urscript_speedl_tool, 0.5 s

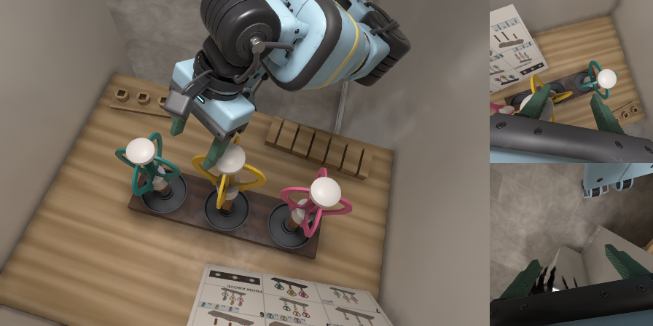R -296 435 1149, 0 100 0, 43 0 -90, 110. L -50 442 212, -30 91 -28, -69 0 73, 68. Base. Camera 834, 6 92 38, 100 -7 0

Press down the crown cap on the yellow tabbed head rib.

speedl(in_tool([0.000, 0.000, 0.000, 0.00, 0.00, 0.00]), a=5) # right
rq_move(0) # right
speedl(in_tool([-0.065, 0.100, -0.075, 0.00, 0.00, 0.00]), a=5) # left
rq_move(97) # left
set_base([0.000, 0.000, 0.000])
